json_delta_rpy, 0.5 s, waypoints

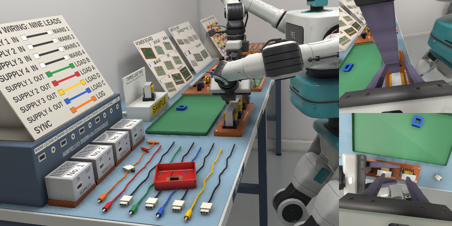R 337 -46 117, 1 1 -100, -30 -95 -1, 76. L 338 -43 62, -26 -78 -57, -95 31 1, 62. Base. Camera 545 1383 466, 3 -96 -29, -100 -1 -8

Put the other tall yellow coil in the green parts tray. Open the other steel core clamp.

{"right": {"position": {"x": -17.3, "y": -53.6, "z": -48.2}, "rotation": {"roll": -0.6, "pitch": 0.5, "yaw": 0.0}}, "left": {"position": {"x": -16.5, "y": -50.2, "z": -3.9}, "rotation": {"roll": -0.2, "pitch": -0.1, "yaw": 0.2}}, "base": {"forward": -0.2, "left": 0.0, "turn_left": 0.0}}
